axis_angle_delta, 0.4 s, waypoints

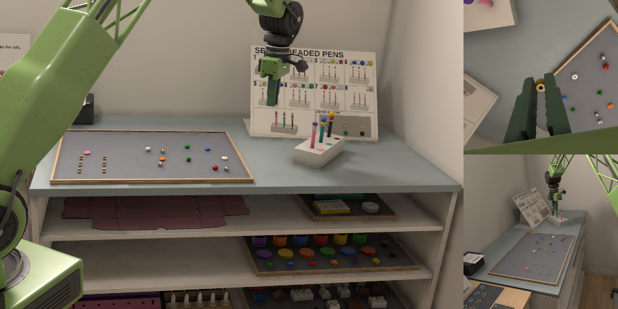R 885 -215 162, 0 0 -100, -100 -2 0, 12. Base. Camera -543 -702 579, 86 36 -35, 41 -91 8

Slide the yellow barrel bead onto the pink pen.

position: 6.2 -10.4 1.0; rotation: -0.03 -0.02 1.00 0.5; gripper: 1.0
base: 0.0 0.0 0.0
